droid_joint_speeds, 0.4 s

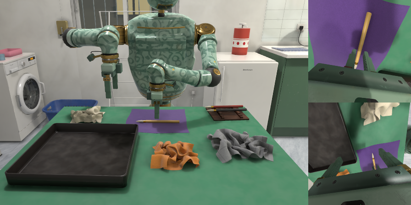R joints 102 36 -89 90 130 -114 2, 538 -183 177, -1 -1 -100, -100 0 1, 110. L joints 64 7 -64 89 102 -134 30, 470 -2 42, 0 -1 -100, 100 3 0, 22. Torso joints 282. Base. Camera 1461 57 479, -93 -7 -36, -7 100 -1

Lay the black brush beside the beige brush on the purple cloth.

[0.00, 0.00, 0.00, 0.00, 0.00, 0.00, 0.00, 0.00, 0.11, 0.16, -0.01, 0.23, 0.30, -0.14, 0.21, 0.80, 0.001, 0.000, 0.000, 0.000]
